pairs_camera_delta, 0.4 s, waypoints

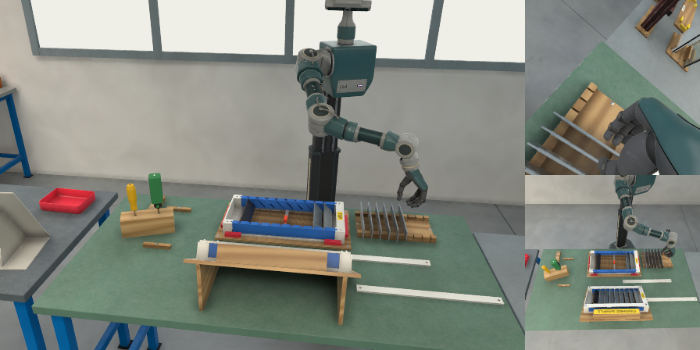R 529 91 1665, -35 83 44, 93 37 4, 22, tips 13 23 124, 21 59 126, 4 60 125, -12 68 121, -28 70 109. Base. Camera 926, 0 -90 -43

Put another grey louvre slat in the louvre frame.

position x=+12 y=+76 z=+33 grip=-1 thumb thumb_x=+0 thumb_y=+0 thumb_z=+0 index index_x=+0 index_y=+0 index_z=+0 middle middle_x=+0 middle_y=+0 middle_z=+0 ring ring_x=+0 ring_y=+0 ring_z=+0 little little_x=+0 little_y=+0 little_z=+0 | base forward=+0 left=+0 turn_left=+0.0
